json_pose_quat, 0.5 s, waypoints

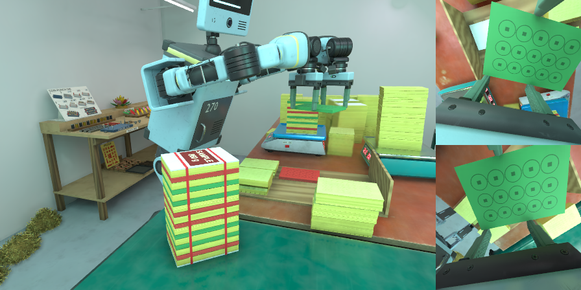R 496 -33 321, 0 -4 -100, 96 -29 1, 76. L 588 73 319, 1 2 -100, -96 28 0, 75. Base. Camera 740 -1073 464, -49 83 -27, 86 51 -2
{"right": {"position": [0.496, -0.033, 0.321], "rotation": [0.015, 0.801, 0.598, -0.011], "gripper": 0.076}, "left": {"position": [0.588, 0.073, 0.319], "rotation": [0.010, -0.600, 0.800, 0.006], "gripper": 0.075}, "base": [0.000, 0.000, 0.000]}

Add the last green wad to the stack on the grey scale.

{"right": {"position": [0.497, -0.011, 0.354], "rotation": [0.011, 0.813, 0.583, -0.007]}, "left": {"position": [0.593, 0.085, 0.353], "rotation": [0.007, -0.581, 0.814, 0.005]}}
